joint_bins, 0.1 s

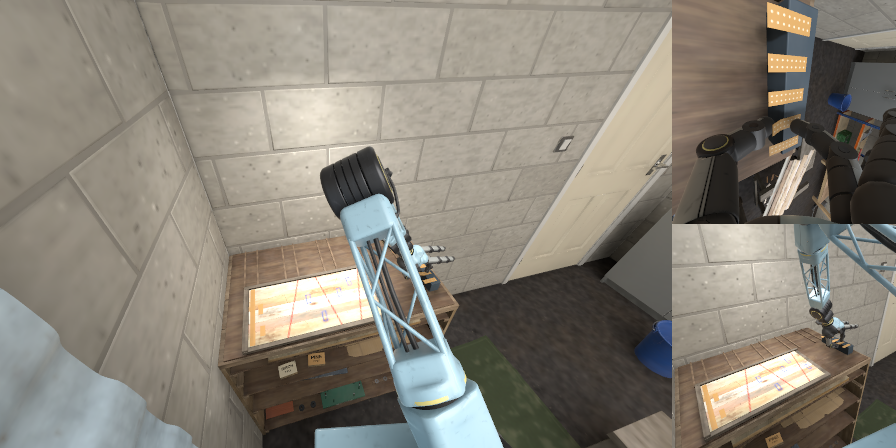R joints -23 51 -36 109 -25 19 101, 722 -206 74, 14 -57 -81, 17 -79 58, 20, tips 0 -24 176, 30 125 157, 0 19 178, -30 125 157. Torso joints 571. Base. Camera 26 199 885, 79 -4 -61, -5 -100 0

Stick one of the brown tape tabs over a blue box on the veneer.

128 128 128 128 128 128 128 19 128 129 128 128 128 128 128 127 128 128 128 128 128 128 128 128
